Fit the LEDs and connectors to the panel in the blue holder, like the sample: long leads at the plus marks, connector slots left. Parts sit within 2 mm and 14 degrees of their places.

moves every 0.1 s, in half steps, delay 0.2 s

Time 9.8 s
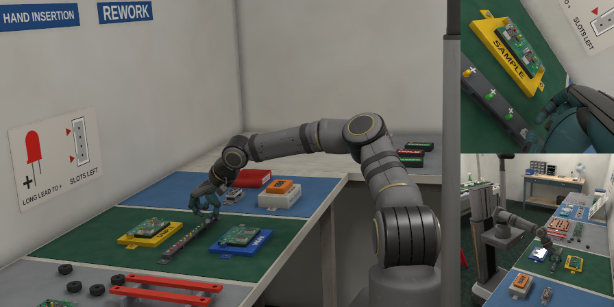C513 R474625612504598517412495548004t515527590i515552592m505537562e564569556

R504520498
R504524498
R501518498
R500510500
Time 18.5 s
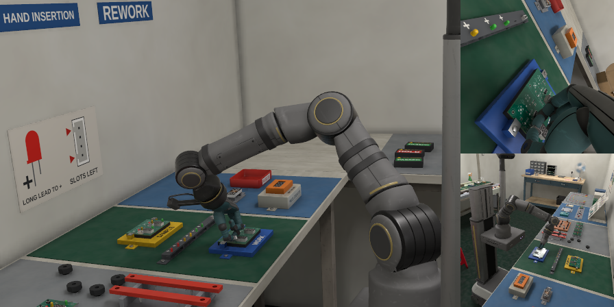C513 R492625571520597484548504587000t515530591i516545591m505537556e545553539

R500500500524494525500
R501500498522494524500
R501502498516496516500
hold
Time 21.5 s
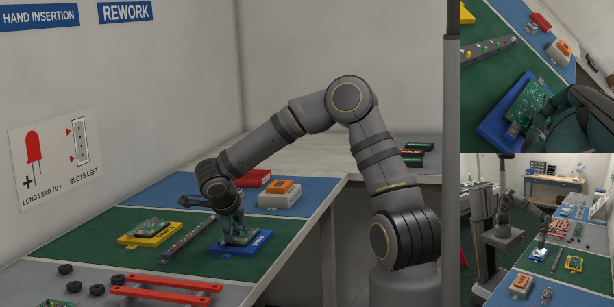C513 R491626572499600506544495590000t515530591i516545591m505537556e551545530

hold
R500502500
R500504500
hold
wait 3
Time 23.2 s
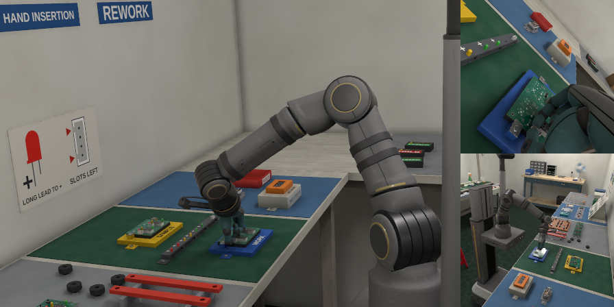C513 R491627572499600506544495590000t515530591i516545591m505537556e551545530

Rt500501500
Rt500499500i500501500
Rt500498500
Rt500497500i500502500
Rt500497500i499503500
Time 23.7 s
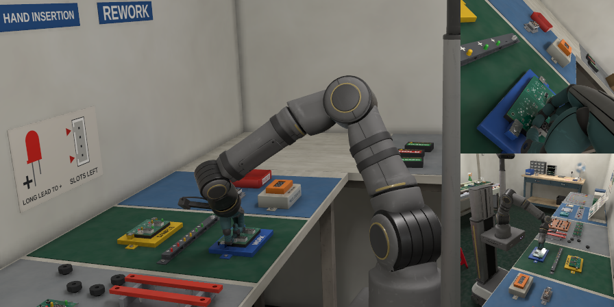C513 R491627572499600506544495590000t515529591i516546591m505537556e551545530

Rt500497500i499504500
Rt500499500i499504500
R502500501
Ri500503500
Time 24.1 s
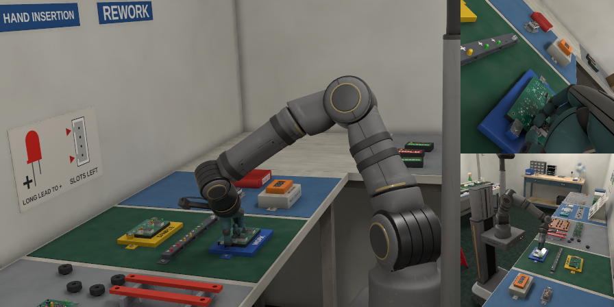C513 R491627572499600506544495590003t515527591i516547591m505537557e551545531

Ri500502501
Ri500502501
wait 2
R502490501
R500480503500498500500i500499500e510496498
R498476512498486499500
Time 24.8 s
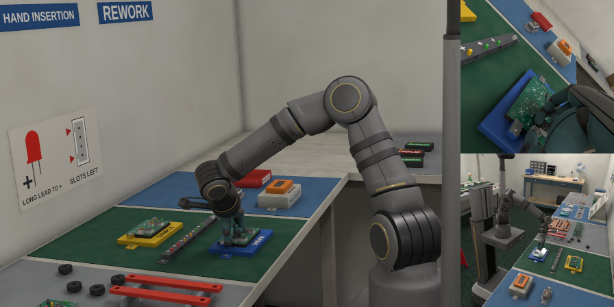C513 R491627572499600506544495590005t515526591i515551591m505537557e551545530

R492480525498470496500i500501500m500500501
R486486545498448493500t500501500m500500503
R480490564499432492500m500500504
R475492583499422489500m500500504
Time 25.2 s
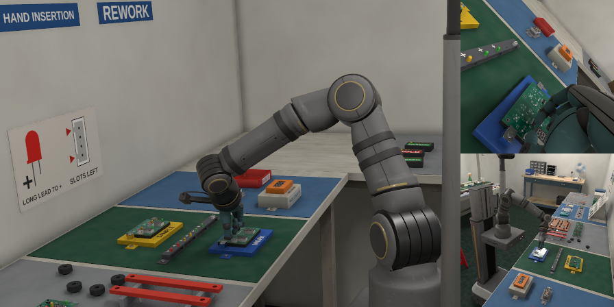C513 R491624573499600505537495593005t515526591i515550591m505537557e553544530

R474494598500420490500e528520541
R470496608502418488500m500500502e528534557
R469500612503418490500e529546568
R468502611505416491500e525558573
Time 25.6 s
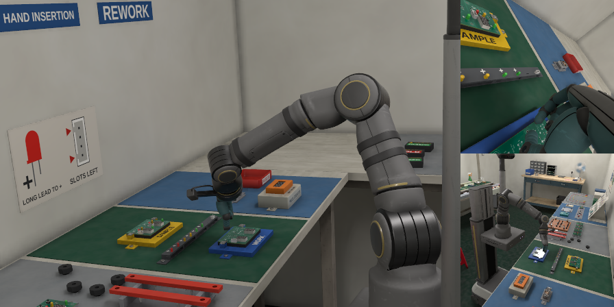C513 R487622586504600505494496600005t515527591i515552591m505537561e557545533

R470504608506418492500e524570577
R472506599508418494500e524582577
R477508585509420495500e522590573
R482516566508432496500
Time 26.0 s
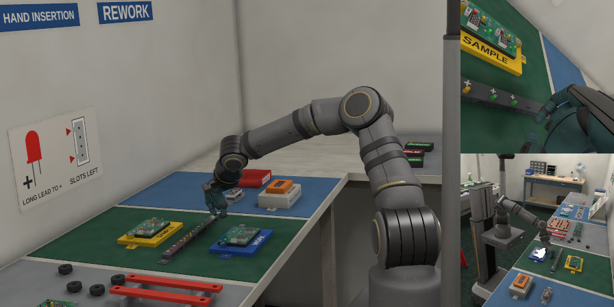C513 R481622608507599510441496580005t515527591i515552591m505537562e563558549

R490522546508448496500
R495526525506468499500
R498526509
hold
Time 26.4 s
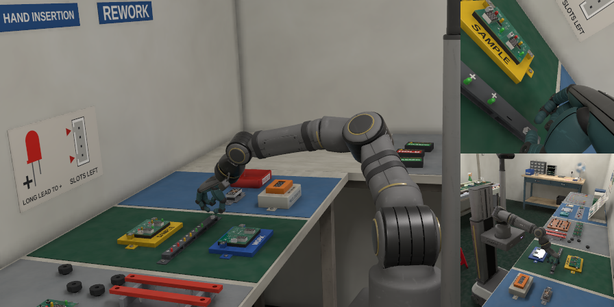C513 R478625619504598517414495551005t515527591i515552591m505537562e565571558

R500508500
hold
hold
hold
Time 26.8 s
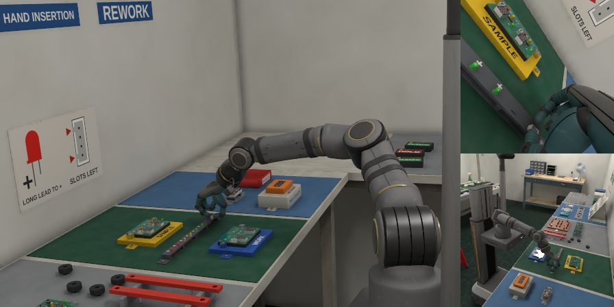C513 R478628620503598518412494548005t515527591i515552591m505537562e565572558

R500502500
R500504497
hold
hold
hold
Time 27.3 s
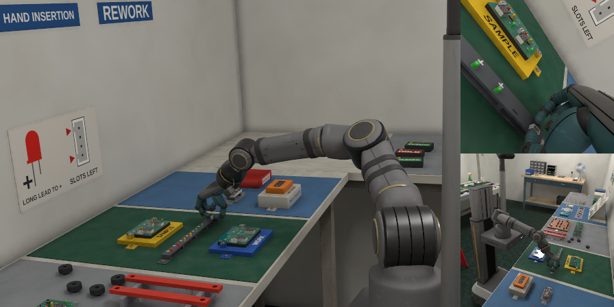C513 R478629620503598518412494548005t515527591i515552591m505537562e565572558

Rt500502500i500498501
Rt500505500i500496501
Ri500495500
Ri500495500
Rt500498500i501495500
Rt500499499i500499500
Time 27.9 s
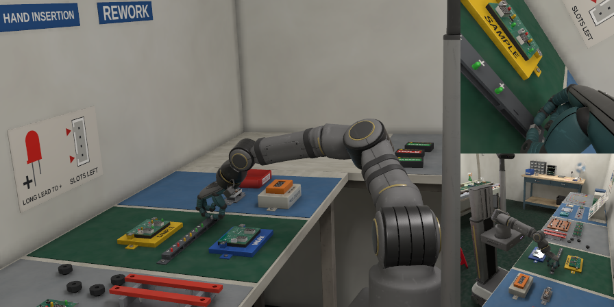C513 R478629620503598518412494548000t515530591i515548592m505537562e565572558

Rt500502498i500499499m500500499
Rt500505497i500498498m500500497
hold
R500498500m500500497
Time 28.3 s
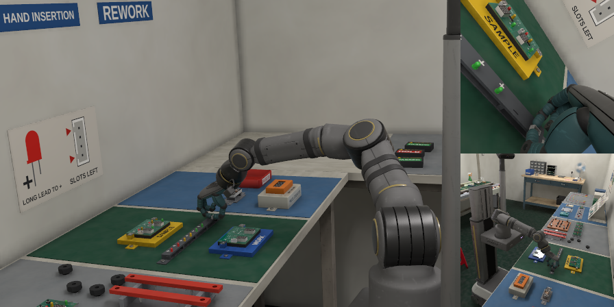C513 R478629620503598518412494548000t515529591i516546592m506537562e565572558

R500496500t501503499i501497499m500500497
R500494500
Rt500501500i500498499m500500497
hold
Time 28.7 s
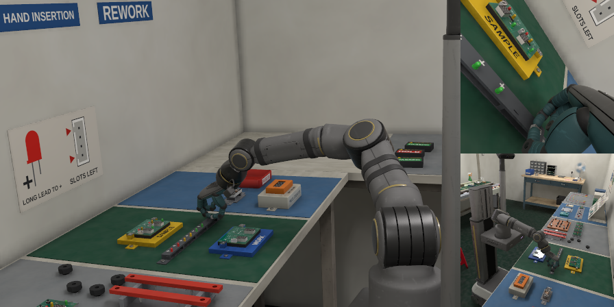C513 R478628620503598518412494548000t515531590i516546591m506537558e565572558

Rm500500499
Rm500500501
hold
R500496500
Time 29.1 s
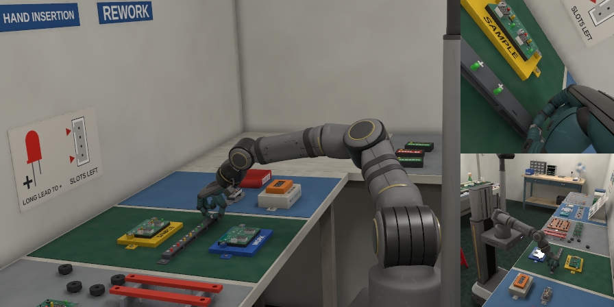C513 R478628620503598518412494548000t515531590i516546591m506537556e565572558

R500490500
R500484500
R501480498501502498500
R504476493500514497500
